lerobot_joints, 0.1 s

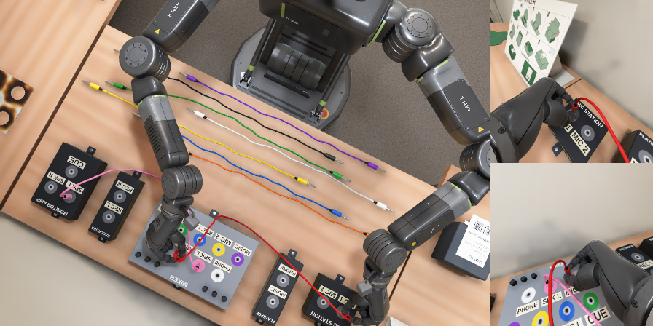R joints 91 17 -75 68 -144 58 -72, 762 -33 101, 41 54 -74, 82 -58 4, 1, tips 15 35 124, 16 58 126, 7 44 66, -10 42 59, -22 41 53. L joints 104 59 -97 87 45 -57 123, 698 410 101, 60 -29 -74, -43 -90 0, 1, tips 16 -36 124, 16 -60 126, 7 -44 66, -10 -42 58, -22 -41 53. Torso joints 174. Base. Camera 584 55 1150, -10 -4 -99, -45 89 1
{"right_j1.pos": 90.7, "right_j2.pos": 17.2, "right_j3.pos": -75.3, "right_j4.pos": 68.1, "right_j5.pos": -144.4, "right_j6.pos": 58.3, "right_j7.pos": -72.1, "right_grip.pos": 1, "right_thumb_x.pos": 15.1, "right_thumb_y.pos": 34.9, "right_thumb_z.pos": 123.9, "right_index_x.pos": 15.9, "right_index_y.pos": 58.1, "right_index_z.pos": 125.6, "right_middle_x.pos": 6.7, "right_middle_y.pos": 44.4, "right_middle_z.pos": 66.4, "right_ring_x.pos": -9.6, "right_ring_y.pos": 42.1, "right_ring_z.pos": 58.7, "right_little_x.pos": -21.6, "right_little_y.pos": 40.9, "right_little_z.pos": 53.0, "left_j1.pos": 104.2, "left_j2.pos": 59.3, "left_j3.pos": -97.0, "left_j4.pos": 86.6, "left_j5.pos": 44.5, "left_j6.pos": -56.7, "left_j7.pos": 123.0, "left_grip.pos": 1, "left_thumb_x.pos": 15.6, "left_thumb_y.pos": -36.3, "left_thumb_z.pos": 123.9, "left_index_x.pos": 15.6, "left_index_y.pos": -60.0, "left_index_z.pos": 125.8, "left_middle_x.pos": 6.7, "left_middle_y.pos": -44.2, "left_middle_z.pos": 65.8, "left_ring_x.pos": -10.4, "left_ring_y.pos": -42.0, "left_ring_z.pos": 58.3, "left_little_x.pos": -21.8, "left_little_y.pos": -41.1, "left_little_z.pos": 53.0, "t1.pos": 174.3, "forward.pos": 0.0, "left.pos": 0.0, "turn_left.pos": 0.0}

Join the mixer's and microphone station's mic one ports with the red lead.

{"right_j1.pos": 89.7, "right_j2.pos": 17.5, "right_j3.pos": -75.0, "right_j4.pos": 67.8, "right_j5.pos": -143.9, "right_j6.pos": 57.1, "right_j7.pos": -71.8, "right_grip.pos": 0, "right_thumb_x.pos": 16.1, "right_thumb_y.pos": 41.3, "right_thumb_z.pos": 122.1, "right_index_x.pos": 16.9, "right_index_y.pos": 51.2, "right_index_z.pos": 123.5, "right_middle_x.pos": 6.7, "right_middle_y.pos": 44.3, "right_middle_z.pos": 66.2, "right_ring_x.pos": -9.9, "right_ring_y.pos": 41.6, "right_ring_z.pos": 59.5, "right_little_x.pos": -21.0, "right_little_y.pos": 41.1, "right_little_z.pos": 53.4, "left_j1.pos": 103.3, "left_j2.pos": 59.3, "left_j3.pos": -96.6, "left_j4.pos": 85.3, "left_j5.pos": 46.6, "left_j6.pos": -55.5, "left_j7.pos": 122.3, "left_grip.pos": 0, "left_thumb_x.pos": 16.6, "left_thumb_y.pos": -42.4, "left_thumb_z.pos": 122.4, "left_index_x.pos": 16.4, "left_index_y.pos": -54.7, "left_index_z.pos": 124.3, "left_middle_x.pos": 6.7, "left_middle_y.pos": -44.2, "left_middle_z.pos": 66.9, "left_ring_x.pos": -10.2, "left_ring_y.pos": -42.1, "left_ring_z.pos": 59.0, "left_little_x.pos": -21.6, "left_little_y.pos": -40.6, "left_little_z.pos": 53.8, "t1.pos": 174.3, "forward.pos": 0.0, "left.pos": 0.0, "turn_left.pos": 0.0}
